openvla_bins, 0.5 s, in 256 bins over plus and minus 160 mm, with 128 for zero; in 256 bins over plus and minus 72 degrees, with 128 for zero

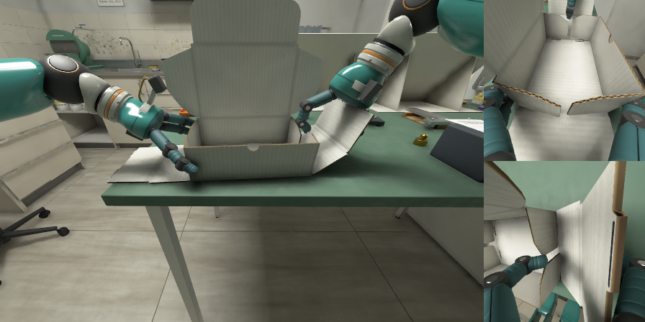R 161 -52 381, -41 72 56, 91 31 27, 45, tips 0 -31 129, 12 31 131, -12 31 131. L -89 -29 369, 82 43 37, 11 52 -85, 126, tips 0 89 137, 12 -86 139, -12 -83 141. Base. Head 0 32. Camera 202, 0 -85 -52

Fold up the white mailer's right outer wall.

87 121 113 147 140 121 84 128 128 128 128 126 128 128 130 128 128 128 128 128 128 128 255 128 128 128 128 128 128 128 128 128 128 128 128 128 128
